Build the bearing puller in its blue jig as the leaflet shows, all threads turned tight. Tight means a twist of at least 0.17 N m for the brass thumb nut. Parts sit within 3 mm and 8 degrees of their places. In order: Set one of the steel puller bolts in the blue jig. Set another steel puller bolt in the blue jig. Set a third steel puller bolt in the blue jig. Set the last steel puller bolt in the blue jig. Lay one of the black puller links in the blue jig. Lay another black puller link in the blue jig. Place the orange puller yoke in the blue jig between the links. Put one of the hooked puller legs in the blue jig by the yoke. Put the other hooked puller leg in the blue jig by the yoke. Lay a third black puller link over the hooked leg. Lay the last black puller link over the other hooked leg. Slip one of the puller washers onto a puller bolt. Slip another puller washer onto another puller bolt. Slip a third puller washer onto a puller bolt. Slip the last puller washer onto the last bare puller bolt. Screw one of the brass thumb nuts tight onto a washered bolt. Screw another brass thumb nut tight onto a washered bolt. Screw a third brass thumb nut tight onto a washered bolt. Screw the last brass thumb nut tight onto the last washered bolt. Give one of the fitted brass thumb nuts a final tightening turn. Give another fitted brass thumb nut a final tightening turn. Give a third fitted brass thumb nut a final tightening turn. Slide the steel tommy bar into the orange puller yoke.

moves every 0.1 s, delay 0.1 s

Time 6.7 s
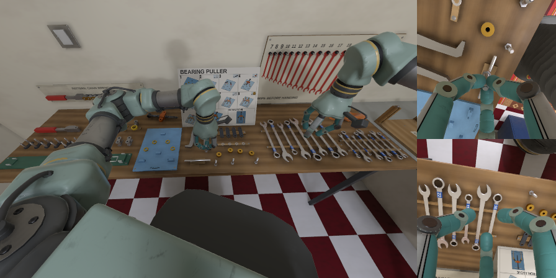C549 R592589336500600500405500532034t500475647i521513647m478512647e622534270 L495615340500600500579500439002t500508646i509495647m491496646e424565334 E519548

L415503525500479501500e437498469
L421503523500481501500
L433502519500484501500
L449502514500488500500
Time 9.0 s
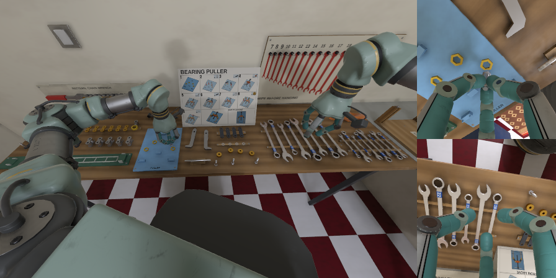C549 R592589336500600500405500532034t500475647i521513647m478512647e623534270 L457623352499600501598501482002t500508646i509495647m492496646e394567317 E519548

L501517498
L501512498
L500507498
Li487505493m512504494
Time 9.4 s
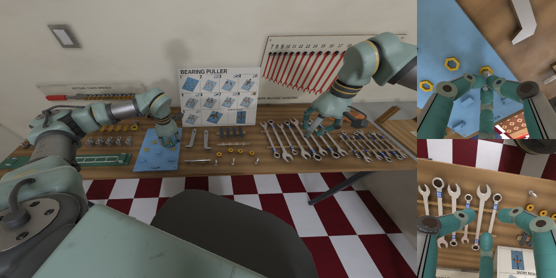C549 R592589336500600500405500532034t500475647i521513647m478512647e623534270 L457629352499600501599501488002t500508646i509495647m492496646e394570316 E519548

hold
hold
hold
Lt500494497i490505495m509504495
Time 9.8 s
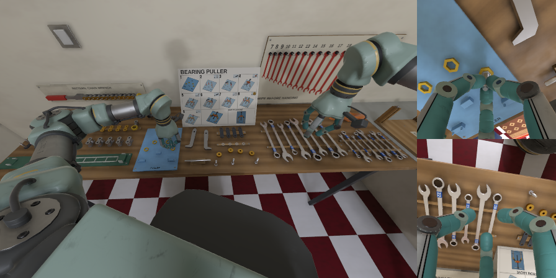C549 R592589336500600500405500532034t500475647i521513647m478512647e623534270 L457630352499600501599501488002t500508646i508495647m492495647e394570316 E519548

Lt500498499i497502498m503501498
Lt500501500i501500500m499500500
Lt500502500i502499500m498499500
Lt500503500i503498500m497498500
Lt500504500i503498500m496498500
Lt500512500i510494500m490494500
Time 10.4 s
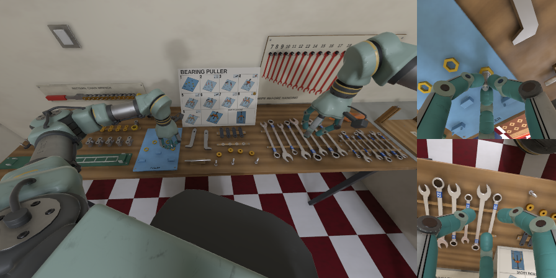C549 R592589336500600500405500532034t500475647i521513647m478512647e623534270 L457630352499600501599501488008t500511646i511494647m489494647e394570316 E519548

Lt500513500i510494500m490494500
hold
hold
hold
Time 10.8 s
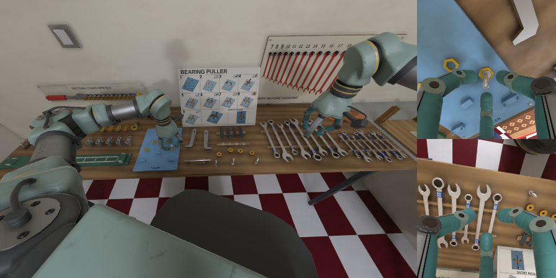C549 R592589336500600500405500532034t500475647i521513647m478512647e623534270 L457630352499600501599501488031t500524646i521488647m480488647e394570316 E519548

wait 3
L501498499
L501488498499500500500
L504477496
L519471490499504499500
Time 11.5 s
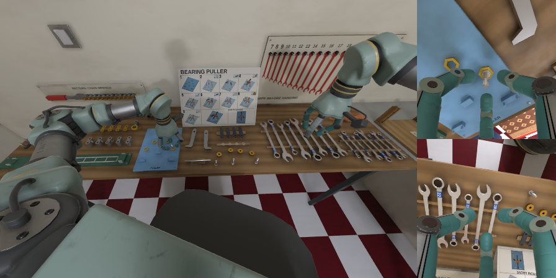C549 R592589336500600500405500532034t500475647i521513647m478512647e623534270 L457628352499600501599501488033t500524646i522488647m479488647e394570316 E519548

L537472483499509499500
L558481475500515500500
L571490471500518500500
L579497467500520500500e571511536
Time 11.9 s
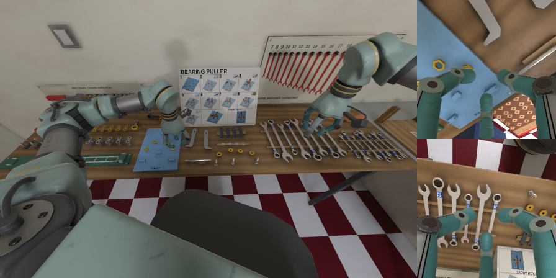C549 R592589336500600500405500532034t500475647i521513647m478512647e623534270 L469620348500600500598500478033t500524646i522488647m479488647e399567321 E519548

L582499466500520500500e578513533
L582500465500520500500
L579500466500520500500
L568501470500517500500
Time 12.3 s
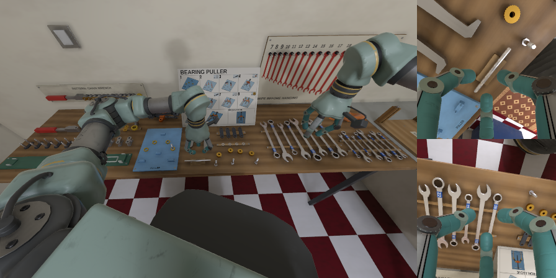C549 R592590336500600500405500532034t500475647i521513647m478512647e622534270 L494620338500600500591500458033t500524646i522488647m479488647e420570331 E519548

L554501476500514500500
L534501484
L518500491
L506500496
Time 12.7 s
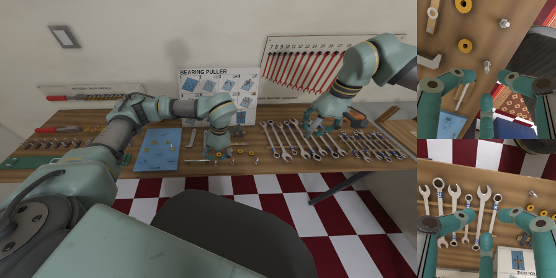C549 R592590336500600500405500532034t500475647i521513647m478512647e622534270 L510621331499600500584501445033t500524646i522488647m479488647e439570336 E519548

hold
hold
hold
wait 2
L499500499
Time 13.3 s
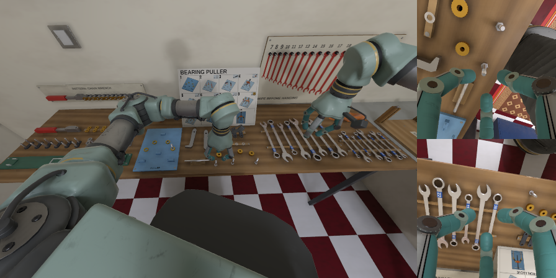C549 R592590336500600500405500532034t500475647i521513647m478512647e622534270 L511621331500600500583501445033t500524646i522488647m479488647e441570336 E519548

L498500499
hold
hold
hold
L497508498t500497501i495503500m504502500
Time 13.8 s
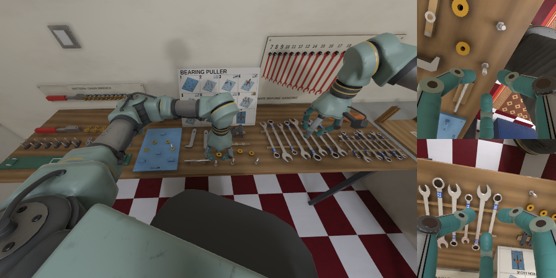C549 R592590336500600500405500532034t500475647i521513647m478512647e622534270 L511620331500600500583500445033t500524646i522488647m479488647e441570336 E519548

L495517498t500496501
L494525498t500496500i495503499m504502500
L495528499m502501499
L496525499t500495498i493504497m506504497
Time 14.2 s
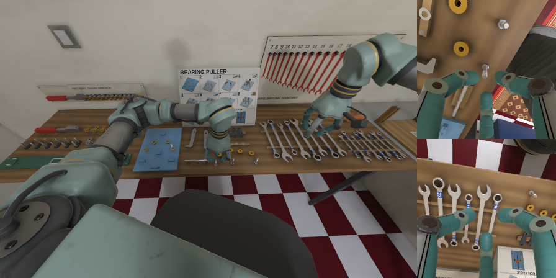C549 R592590336500600500405500532034t500475647i521513647m478512647e622534270 L510625331499600500583500445024t500521647i517490647m482490647e440572336 E519548

L498521498t500499499i498501499m502501499
L499514498t500496498i495503498m505503498
Lt500494498i493504497m507504497
Lt500493497i492505496m508505496
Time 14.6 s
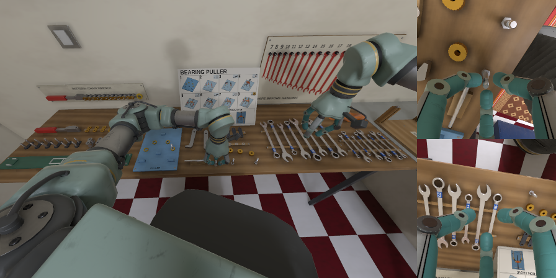C549 R592590336500600500405500532034t500475647i521513647m478512647e622534270 L509632331500600500583500445016t500517645i513493645m486492645e439577334 E519548

hold
Lt500505503i507496504m494497504
Lt500506504i510494505m492495505
Lt500507504i510494505m491495505
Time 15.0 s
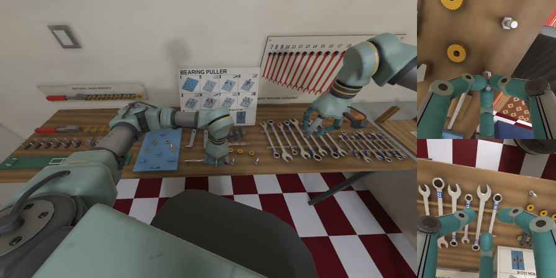C549 R592590336500600500405500532034t500475647i521513647m478512647e622534270 L509632331500600500583500445010t500515645i510494644m489494644e439577334 E519548

Lt500502501i504498501m497498501
Lt500494500i495503500m504502500
Li494503499
hold
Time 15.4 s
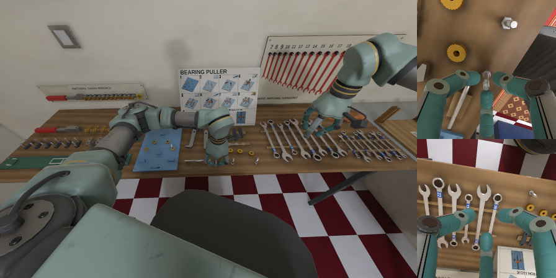C549 R592590336500600500405500532034t500475647i521513647m478512647e622534270 L509632331500600500583500445017t500516647i515492647m485492647e439577334 E519548

Lt500494500i495503500m505503500
Lt500494500i495503500m505503500
Lt500494500m505503500
Lt500498499i499501499
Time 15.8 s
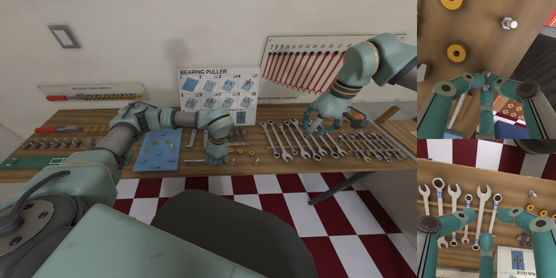C549 R592590336500600500405500532034t500475647i521513647m478512647e622534270 L509632331500600500583500445005t500509647i510494647m490494647e439577334 E519548

Lt500496498i495503497m505503497
Lt500493495i490506494m509505494
Lt500490494i487507492m512507492
L499495499i488507493m511506493e503502500
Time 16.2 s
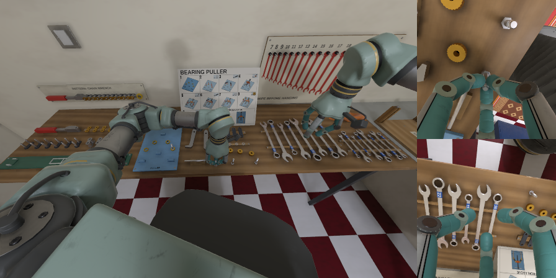C549 R592590336500600500405500532034t500475647i521513647m478512647e622534270 L509632331500600500583500445003t500508647i509495647m491495647e439577334 E519548

L499484499
L496469500500499500500t500492496
L491453504500497500500
L476451511500492500500
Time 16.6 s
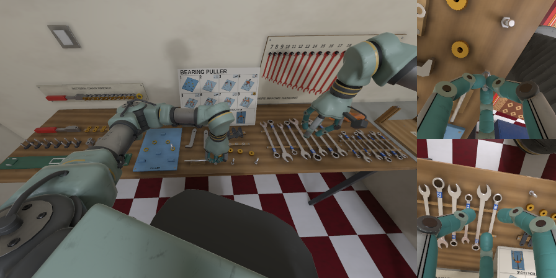C549 R592590336500600500405500532034t500475647i521513647m478512647e622534270 L509627331500600500584500445002t500508646i509495647m491495647e439575335 E519548

L455464523500486500500
L435482533500480500500e442491488
L423495539500476500500
L418501541500474500500
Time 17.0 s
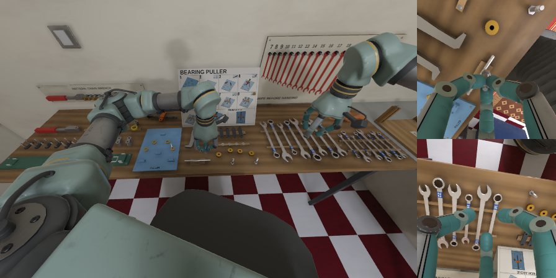C549 R592590336500600500405500532034t500475647i521513647m478512647e622534270 L495616339500600500591500458002t500508646i509495647m492495647e428567334 E519548

L417503542500473500500
L418503542500473500500
L418503542500473500500
L424503539500476501500
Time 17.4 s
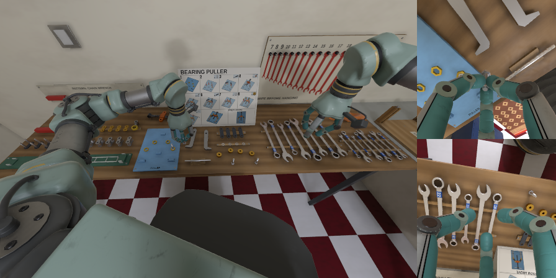C549 R592589336500600500405500532034t500475647i521513647m478512647e623534270 L470616352500600500599500486002t500508646i509495647m492495647e406566325 E519548

L435502533500479501500
L453502524501485501500
L472501513
L488501505501496500500
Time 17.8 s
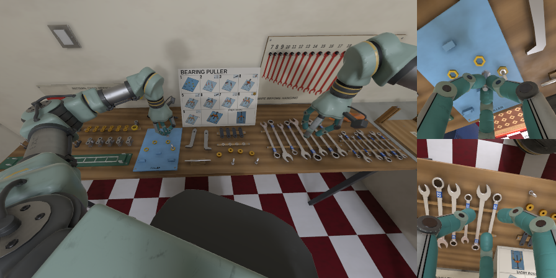C549 R592589336500600500405500532034t500475647i521513647m478512647e623534270 L450617362500600499600500508002t500508646i509495647m492495647e394563317 E519548

L496500500
hold
hold
hold
hold
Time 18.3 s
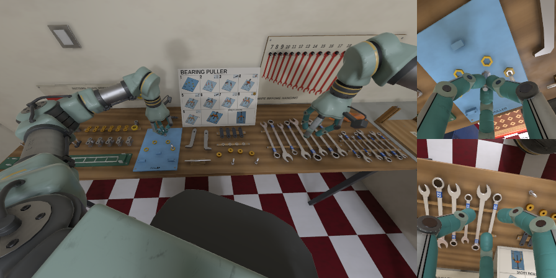C549 R592589336500600500405500532034t500475647i521513647m478512647e623534270 L448617363500600500599500510002t500508646i509495647m492495647e392563316 E519548

hold
L502500498
hold
hold
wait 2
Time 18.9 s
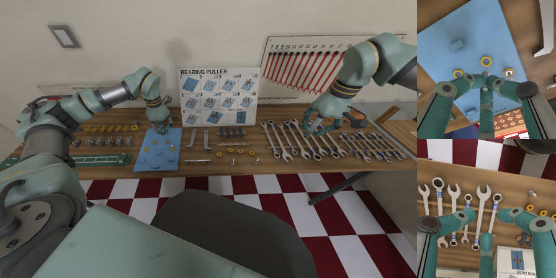C549 R592589336500600500405500532034t500475647i521513647m478512647e623534270 L448617363500600500599500510002t500508646i509495647m492495647e392563316 E519548

L501508499500493500500
L501516499500486501500
L501524499500480501500
L501527498500479501500e514524506
L500526498500483501500e513523505
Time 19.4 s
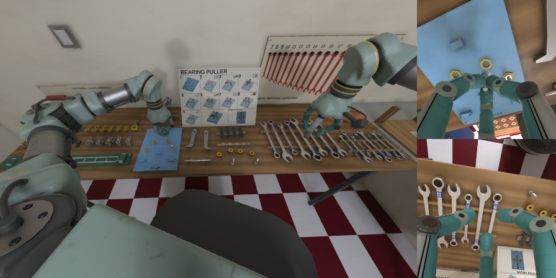C549 R592589336500600500405500532034t500475647i521513647m478512647e623534270 L449621363499600500598501521002t500508646i509495647m492495647e393565316 E519548

L501523498500489500500e512519505
L500517498500494500500e512514506
L501513498e511510506
hold
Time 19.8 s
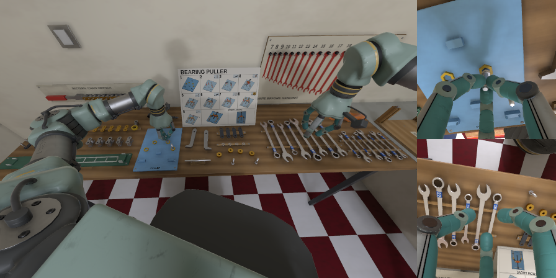C549 R592589336500600500405500532034t500475647i521513647m478512647e623534270 L449628363499600499593501535002t500508646i509495647m492495647e394571316 E519548

hold
hold
hold
R514501493 Lt500496498i494503497m506503497
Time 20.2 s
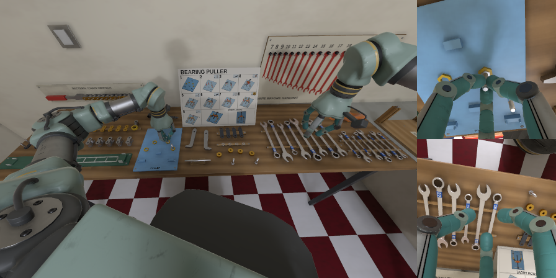C549 R592589336500600500405500532034t500475647i521513647m478512647e623534270 L449630363499600499593501536002t500508646i509495647m492495646e394572316 E519548

R528501488 Lt500500501i499500500m500500501
R540501484 Lt500502500i501499500m499499500
R541501483 L500498498t500503500i502499500m498499500
R531502487 L500489498t500504499i503498499m497498499
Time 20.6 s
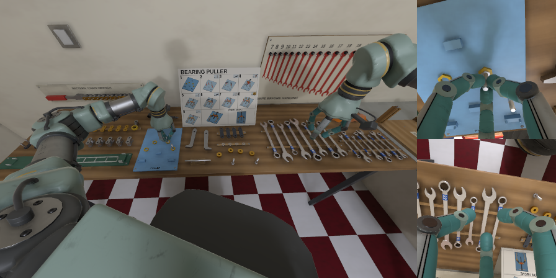C549 R598589334500600500405500532034t500475647i521513647m478512647e626535266 L449630363499600499593501536005t500509647i510495647m490495647e394572316 E519548

L503477497501501499500t500508499i507496499m493496499
R506501496 L519471491501505498500t500514500i511493500m489493500
L539472484501509499500m490494500
L560480476500514499500
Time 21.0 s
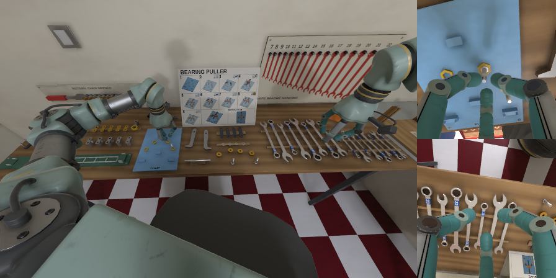C549 R606590332500600500405500532034t500475647i521513647m478512647e629535262 L450625363499600500594501535019t500517646i515491646m485491646e394569316 E519548

L573489471500518500500i503499500
L580496468500520500500
L583499466500521500500e568510533
L583500467500521500500e573511530
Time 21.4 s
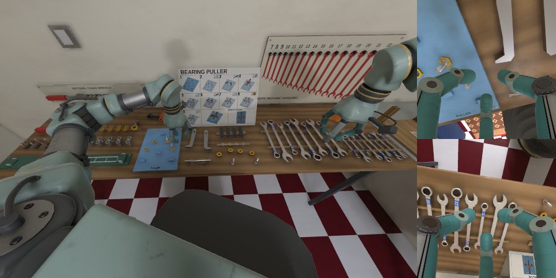C549 R606590332500600500405500532034t500475647i521513647m478512647e629535262 L470620356500600500598500519034t500525647i522488647m478487646e405569324 E519548

L583500466500520500500
L583500466500520500500
L583500466500520500500
L583500466500521499500
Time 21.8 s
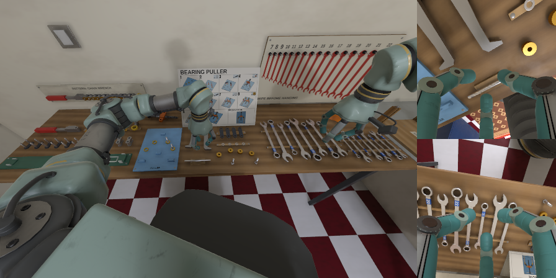C549 R606590331500600500405500532034t500475647i521513647m478512647e629535262 L496620346499600500600501497034t500525647i522488646m478487646e426571333 E519548

L580500467500520499500e583503506
L569500471500517499500e573503501
L554501477500514500500e559503498
L534500485
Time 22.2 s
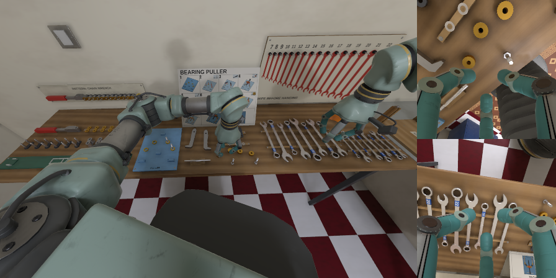C549 R606590331500600500405500532034t500475647i521513647m478512647e628535262 L521620336500600500597500475034t500525647i522488646m478487646e451571337 E519548

hold
L505500496500502499500
hold
hold
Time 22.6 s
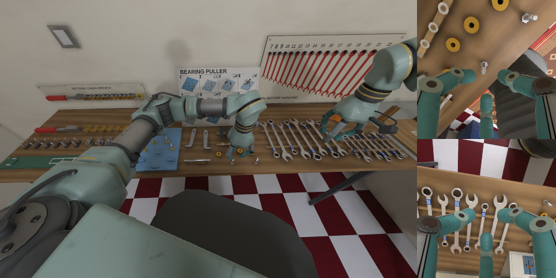C549 R606590331500600500405500532034t500475647i521513647m478512647e628534262 L530620333499600500595501468034t500525647i522488646m478487646e460570336 E519548

L499500499
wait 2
L498500499
L497500500
hold
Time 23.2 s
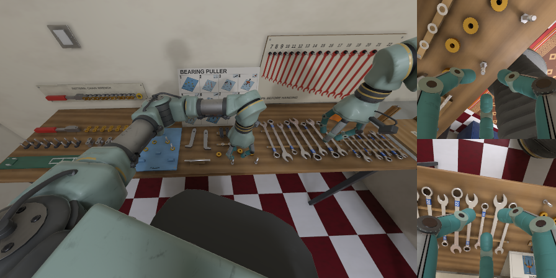C549 R606590331500600500405500532034t500475647i521513647m478512647e628535262 L530620333500600500595500468034t500525647i522488646m478487646e460570336 E519548

hold
hold
hold
L497508498t500495500i496502500m504502500
L495517498
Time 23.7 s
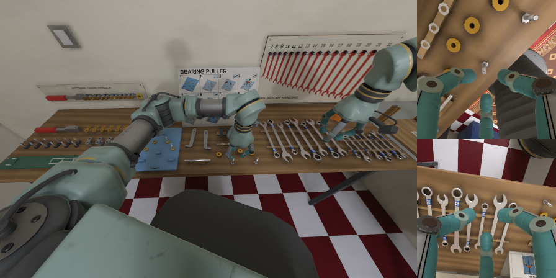C549 R606590331500600500405500532034t500475647i521513647m478512647e628535262 L530620333500600500595500468034t500525647i522488646m478487646e459570336 E519548

L495525498t500495500i496502500m504502500e497510498
L495527499t500496500i496502500m504503500e498512497
L497525499t500497499i496502499m503502499
L498521499t500498500i498501500m502502500
